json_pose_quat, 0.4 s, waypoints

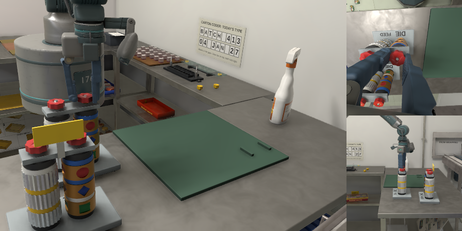R 540 -341 195, 0 0 -100, 65 76 0, 32. Camera 1083 -844 477, -48 78 -41, 83 55 7
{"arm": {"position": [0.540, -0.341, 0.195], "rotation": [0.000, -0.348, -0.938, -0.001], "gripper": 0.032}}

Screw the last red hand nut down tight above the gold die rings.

{"arm": {"position": [0.545, -0.355, 0.195], "rotation": [0.001, -0.758, -0.652, -0.001], "gripper": 0.023}}
